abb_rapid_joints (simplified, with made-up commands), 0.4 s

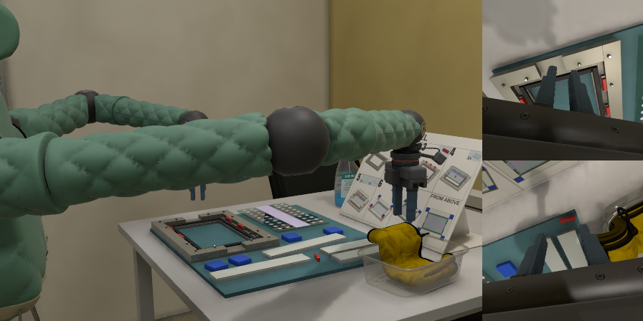R joints 98 22 -102 61 -80 85 -140, 1006 -125 101, 0 0 -100, -3 -100 0, 46. L joints 105 67 -105 128 93 -85 -52, 598 309 89, 0 -1 -100, 92 -39 0, 18. Torso joints 490. Camera 234 -1225 476, 31 94 -18, 95 -32 -3
T_ROB_R: MoveAbsJ [97.5,21.6,-101.6,61.2,-79.9,85.4,-139.8], v10, fine, tool0;
T_ROB_R: g_MoveTo 46.0;
T_ROB_L: MoveAbsJ [104.7,66.5,-105.0,128.2,93.3,-84.8,-51.9], v10, fine, tool0;
T_ROB_L: g_MoveTo 18.1;
Set_torso [489.7];

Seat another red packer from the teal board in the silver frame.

T_ROB_R: MoveAbsJ [95.0,21.9,-103.0,61.6,-81.1,81.8,-139.7], v150, fine, tool0;
T_ROB_L: MoveAbsJ [106.2,67.1,-106.8,122.7,93.8,-84.7,-32.9], v150, fine, tool0;
Set_torso [491.2];
